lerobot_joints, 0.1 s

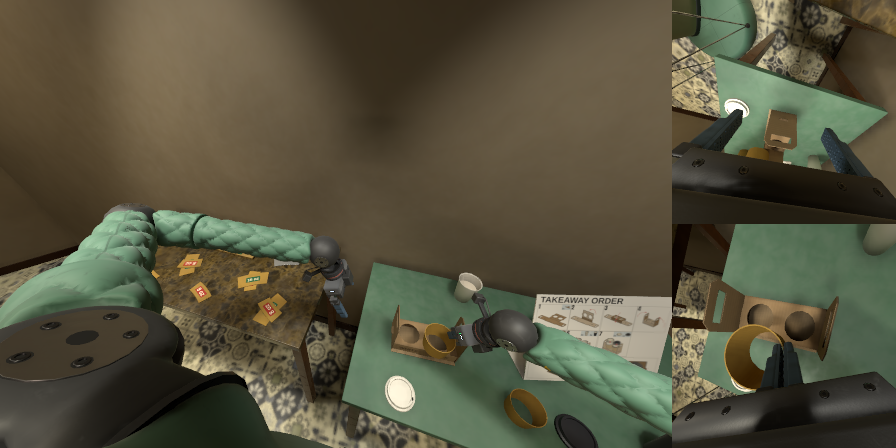R joints 59 54 -91 126 -130 57 39, 590 -126 179, 24 34 -91, 64 -76 -11, 3. L joints 55 65 -81 133 65 -63 -7, 524 206 234, 9 -32 -94, 96 27 0, 110. Torso joints 925. Base. Camera 139 41 875, 69 36 -63, 47 -89 0
{"right_j1.pos": 59.2, "right_j2.pos": 54.1, "right_j3.pos": -90.7, "right_j4.pos": 125.6, "right_j5.pos": -130.0, "right_j6.pos": 57.1, "right_j7.pos": 39.3, "right_grip.pos": 3, "left_j1.pos": 54.7, "left_j2.pos": 65.5, "left_j3.pos": -81.1, "left_j4.pos": 133.5, "left_j5.pos": 65.2, "left_j6.pos": -63.5, "left_j7.pos": -6.8, "left_grip.pos": 100, "t1.pos": 924.6, "forward.pos": 0.0, "left.pos": 0.0, "turn_left.pos": 0.0}

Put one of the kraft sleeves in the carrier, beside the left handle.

{"right_j1.pos": 57.5, "right_j2.pos": 47.9, "right_j3.pos": -89.3, "right_j4.pos": 122.7, "right_j5.pos": -135.1, "right_j6.pos": 61.4, "right_j7.pos": 50.0, "right_grip.pos": 0, "left_j1.pos": 54.8, "left_j2.pos": 65.6, "left_j3.pos": -81.0, "left_j4.pos": 133.7, "left_j5.pos": 65.4, "left_j6.pos": -63.6, "left_j7.pos": -6.7, "left_grip.pos": 100, "t1.pos": 922.8, "forward.pos": 0.0, "left.pos": 0.1, "turn_left.pos": 0.0}
